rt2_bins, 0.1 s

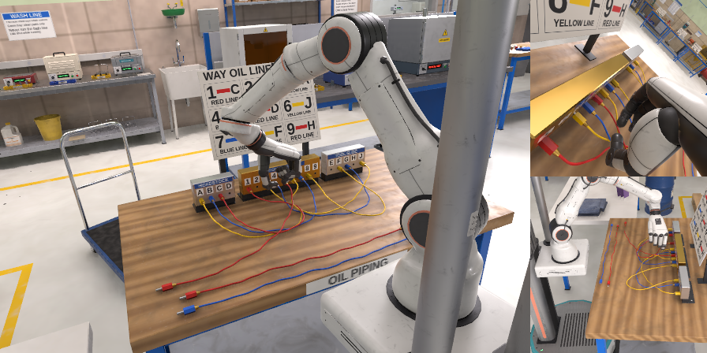R 631 13 76, -2 -5 -100, 10 -99 5, 3, tips 24 48 155, 25 86 158, 9 61 104, -14 57 94, -31 56 84. Base. Camera -306 532 590, 82 -41 -41, -47 -88 -6

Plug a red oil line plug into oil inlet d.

0 120 145 128 129 128 142 250 128 128 128 128 128 128 128 128 128 128 128 128 128 128 128 128 128 128
